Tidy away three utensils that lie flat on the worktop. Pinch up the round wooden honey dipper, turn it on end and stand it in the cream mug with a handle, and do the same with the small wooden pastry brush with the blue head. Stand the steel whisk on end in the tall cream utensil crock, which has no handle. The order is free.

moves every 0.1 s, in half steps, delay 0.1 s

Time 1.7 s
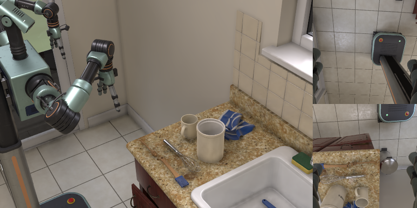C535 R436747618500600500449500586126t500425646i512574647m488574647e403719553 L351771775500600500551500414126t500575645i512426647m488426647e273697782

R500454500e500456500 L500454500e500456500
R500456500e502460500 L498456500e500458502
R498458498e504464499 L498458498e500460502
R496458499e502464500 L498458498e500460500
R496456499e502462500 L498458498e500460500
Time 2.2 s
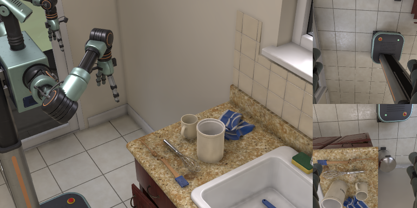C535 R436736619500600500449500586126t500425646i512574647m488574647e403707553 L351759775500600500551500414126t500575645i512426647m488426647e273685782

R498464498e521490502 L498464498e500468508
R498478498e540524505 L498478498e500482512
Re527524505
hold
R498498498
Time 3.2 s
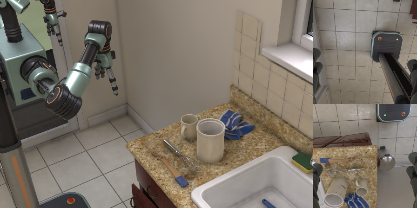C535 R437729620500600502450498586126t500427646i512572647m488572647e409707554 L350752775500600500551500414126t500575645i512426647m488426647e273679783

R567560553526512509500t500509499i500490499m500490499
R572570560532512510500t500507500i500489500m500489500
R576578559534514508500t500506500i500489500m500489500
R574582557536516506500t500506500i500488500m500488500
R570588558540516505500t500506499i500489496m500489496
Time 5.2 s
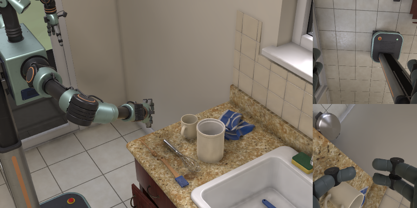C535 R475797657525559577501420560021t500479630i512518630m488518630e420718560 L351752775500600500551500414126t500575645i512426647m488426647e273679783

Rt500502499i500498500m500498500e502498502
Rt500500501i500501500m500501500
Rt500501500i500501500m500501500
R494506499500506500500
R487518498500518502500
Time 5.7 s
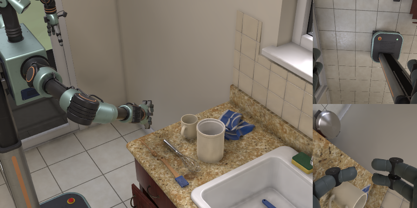C535 R475798657528559576503420560019t500481630i512517630m488517630e420718560 L351752775500600500551500414126t500575645i512426647m488426647e273679783

R483524497501524504500
R485518495499520504500e497510496
R487514494495516505500e495508497
R484514493493516505500e495510495
R482514491493516507500e493510495
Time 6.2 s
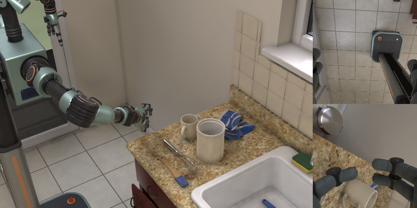C535 R473803656538560570515421560019t500482629i512517630m488517630e419720560 L351752775500600500551500414126t500575645i512426647m488426647e273679783

R484510489493518507500e491512494
R481512483486528513500e479530486
R477514474481536518500e463560476
R474514470478534522500e445596478
R476512472479530526500e441618489
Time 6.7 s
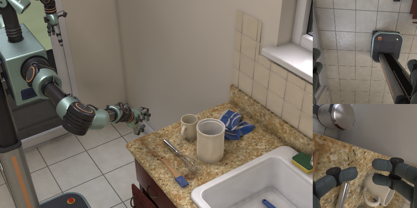C535 R468808652545571554536430562019t500482629i512518630m488518630e414728556 L351752775500600500551500414126t500575645i512426647m488426647e273679783

R483512475479528530500e445638512
R491512475478526533500
R496514480476524535500
R501514484474522537500
R504514487476522537500
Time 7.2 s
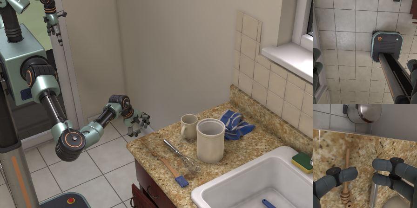C535 R465812645532590528567457560019t500482629i512518630m488518630e402762562 L351752775500600500551500414126t500575645i512426647m488426647e273679783

R504514491476520535500
R503514493477518529500
R501512494480514524500
R501510494487510517500
R499504496493506507500
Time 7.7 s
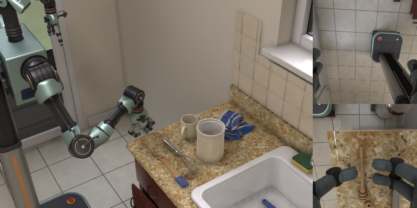C535 R465816643507600508584490554019t500482629i512518630m488518630e405784589 L351752775500600500551500414126t500575645i512426647m488426647e273679783

R499500496
hold
hold
hold
hold
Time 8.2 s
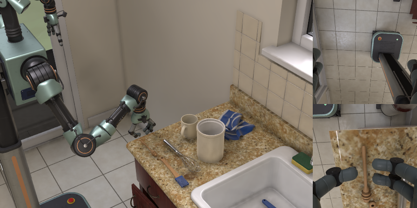C535 R465816643503600504585495552019t500482629i512518630m488518630e406786592 L351752775500600500551500414126t500575645i512426647m488426647e273679783

hold
R497498496
hold
hold
hold
R500518498494500501500
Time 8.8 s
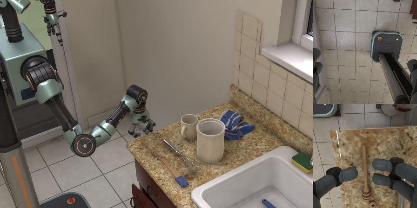C535 R465816643503600504586495552019t500482629i512518630m488518630e406786592 L351752775500600500551500414126t500575645i512426647m488426647e273679783

R502538498491502504500
R500544500491502504500
R500540498490500502500
R498534498
R498526498
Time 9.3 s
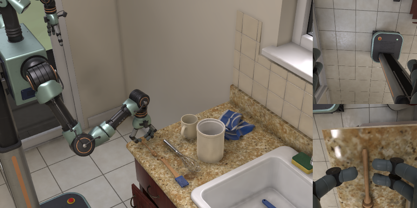C535 R465826642501600497586501551019t500482629i512518630m488518630e403790599 L351752775500600500551500414126t500575645i512426647m488426647e273679783

R498514498
L498498498
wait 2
R498500498
R498504498
R500508498
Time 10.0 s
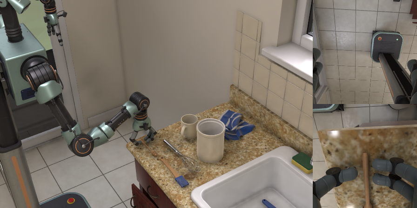C535 R465829642501600497586501551019t500482629i512518630m488518630e402791600 L351752775500600500551500414126t500575645i512426647m488426647e273679783

R500510498
R500510498
R498508498
R498508498
R498498498i500500501
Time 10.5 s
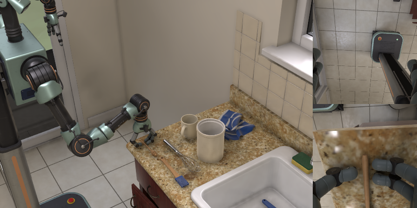C535 R465831642501600497586501551019t500482629i512517630m488518630e401792601 L351752775500600500551500414126t500575645i512426647m488426647e273679783

hold
hold
hold
hold
hold
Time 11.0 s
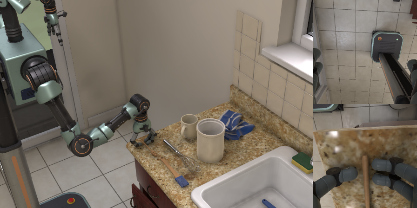C535 R465831642501600497586501551018t500482629i512517630m488517630e401792601 L351752775500600500551500414126t500575645i512426647m488426647e273679783

Ri500500501
Rt500505500i500495500m500496500
hold
Ri500495500m500496500
Rt500503500i500495500m500496500
Rt500503500i500495500m500496500
Rt500503500i500495500m500496500
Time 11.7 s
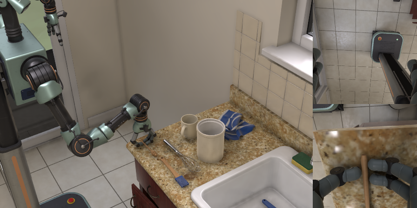C535 R465831642501600497586501551008t500487629i512511630m488513630e401792601 L351752775500600500551500414126t500575645i512426647m488426647e273679783

Rt500498500i500501500m500495500
Rt500500499i500499500m500500499
Rt500503498i500498499m500499499
Rt500505497i500497498
Rt500504498m500498499
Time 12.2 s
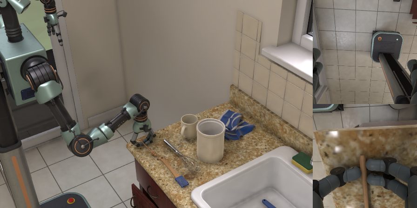C535 R465831642501600497586501551005t500487629i512509630m488510630e401792601 L351752775500600500551500414126t500575645i512426647m488426647e273679783

Ri500496499m500497499
hold
hold
R498496500502502500500t500504499
R501484506504506499500
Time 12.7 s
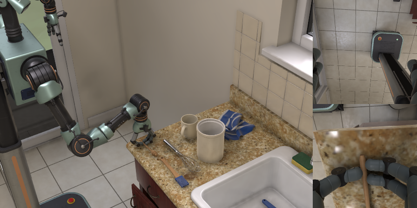C535 R465831642501600497586501551003t500488629i512509630m488510630e401792601 L351752775500600500551500414126t500575645i512426647m488426647e273679783

R508468511508512499500
R519454515516518499500
R530446519522522498500
R547440522526528499500t500504498i500496498m500496498
R560434525531532500500
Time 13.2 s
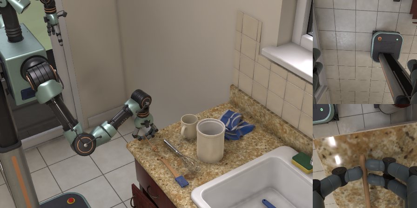C535 R469823646502600507591495540003t500489629i512509631m488510630e406788597 L351752775500600500551500414126t500575645i512426647m488426647e273679783

R570432526535534500500
R575430522538536499500
R575432518540536498500
R572432517540534497500
R570434515540534497500
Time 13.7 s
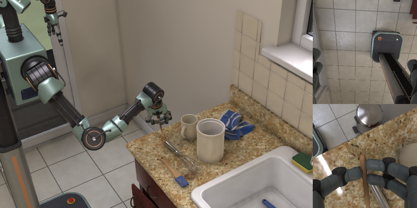C535 R487806653509593536599488508003t500489629i512509631m488509630e418777592 L351752775500600500551500414126t500575645i512426647m488426647e273679783

R570434515540534497500
R570436513540534497500
R567436512540534497500
R567438510540534498500
R565440510542534498500
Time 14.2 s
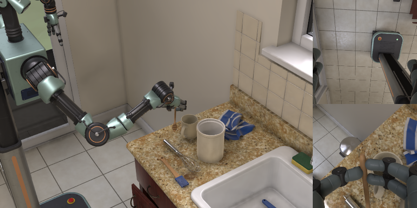C535 R507788657526575561596489473003t500489629i512509631m488509630e424770589 L351752775500600500551500414126t500575645i512426647m488426647e273679783

R563450511540532497500
R561456511540532497500
R555468510536530497500
R547480510532526496500
R536486509528522495500
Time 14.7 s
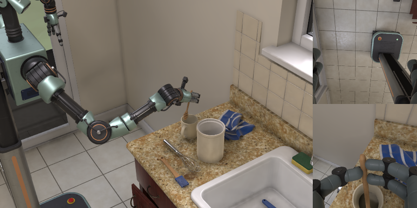C535 R524776660546550573583503445003t500489629i512509631m488509630e426769590 L351752775500600500551500414126t500575645i512426647m488426647e273679783

R527490505522516496500
R515494503514510497500
hold
Ri500495497
hold
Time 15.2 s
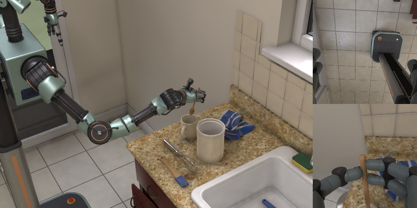C535 R531773662557537574576511436003t500489629i512509631m488509630e425771593 L351752775500600500551500414126t500575645i512426647m488426647e273679783

hold
hold
hold
R496498499
hold
hold
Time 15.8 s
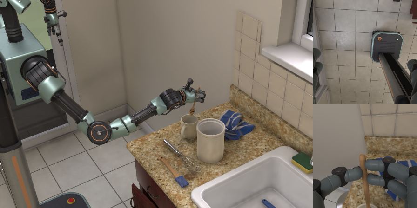C535 R531773662557537574576511436003t500489629i512508630m488509630e425771593 L351752775500600500551500414126t500575645i512426647m488426647e273679783

hold
R493504495506500497500
R489510494513500492500
R486522492520498488500
R489530494522498488500
R495546493520500488500
